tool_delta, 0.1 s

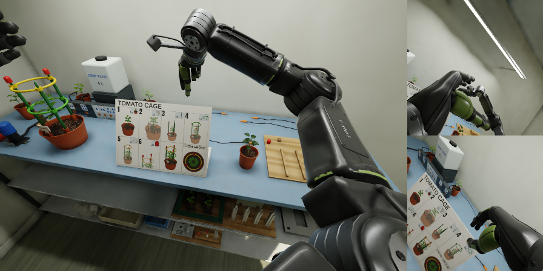R -59 246 544, -4 100 6, -25 -7 97, 26, tips 15 26 125, 23 68 126, 7 67 126, -10 40 66, -21 39 59. L -254 42 203, 98 -7 19, 20 34 -92, 96, tips 15 12 123, 21 -106 124, 4 -106 125, -13 -107 122, -28 -104 102. Base. Head -30 40. Camera 1422, 0 64 77, 100 0 0

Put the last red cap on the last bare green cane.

R453498514499501506501t500500500i500501500m500500500r500500499l500500500 L500500501 B500500500
